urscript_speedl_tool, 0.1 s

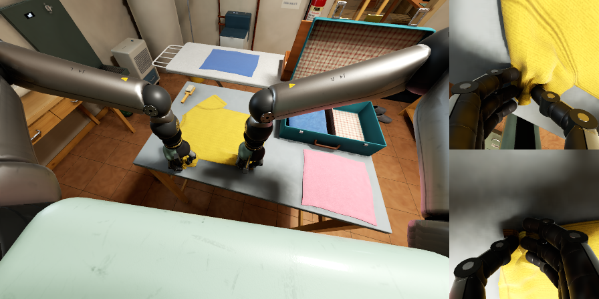R 95 555 273, 0 100 0, -96 0 26, 1, tips 0 -15 146, 23 7 146, 0 3 143, -23 8 146. L -169 556 279, -1 100 -1, 97 1 23, 15, tips 0 17 145, 23 -15 147, 0 -15 147, -23 -15 147. Base. Head 8 58. Camera 576, 0 85 53, 100 0 0

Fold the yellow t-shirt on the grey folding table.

speedl(in_tool([0.000, 0.000, 0.000, 0.00, 0.00, 0.00]), a=5) # right
rq_move(242) # right
set_thumb([0.000, 0.000, 0.000]) # right
set_index([0.000, 0.000, 0.000]) # right
set_middle([0.000, 0.000, 0.000]) # right
set_ring([0.000, -0.015, 0.000]) # right
speedl(in_tool([0.000, 0.000, 0.000, 0.00, 0.00, 0.00]), a=5) # left
rq_move(217) # left
set_thumb([0.000, -0.018, 0.000]) # left
set_index([0.000, 0.017, 0.000]) # left
set_middle([0.000, 0.018, 0.000]) # left
set_ring([0.000, 0.026, 0.000]) # left
set_base([0.000, 0.000, 0.00])
set_head([0.00, 0.00])
